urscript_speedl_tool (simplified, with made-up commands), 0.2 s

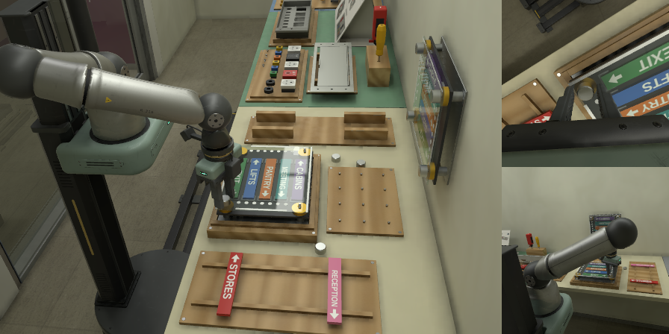R -110 709 862, 0 100 0, 54 0 84, 34. Base. Camera 786, -4 59 81, 100 7 0

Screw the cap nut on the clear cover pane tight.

speedl(in_tool([-0.003, 0.002, 0.003, 0.00, -0.01, -0.07]), a=5)
rq_move(177)
set_base([0.000, 0.000, 0.00])
